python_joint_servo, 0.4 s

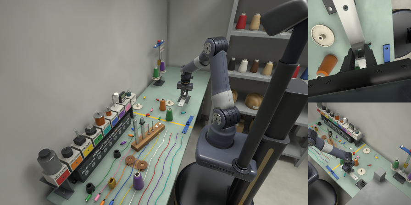R joints 45 34 93 0 53 -136, 361 -305 123, 0 1 -100, -100 0 0, 24. Torso joints 437. Base. Camera 125 785 830, 34 -75 -57, -92 -40 -2
arm.servo_j([0.794, 0.590, 1.623, 0.005, 0.931, -2.371])
arm.gripper.move(0.024)
torso.move(0.437)
base.move(0.000, 0.000, 0.000)

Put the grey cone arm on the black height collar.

arm.servo_j([0.862, 0.791, 1.254, -0.001, 1.093, -2.436])
arm.gripper.move(0.000)
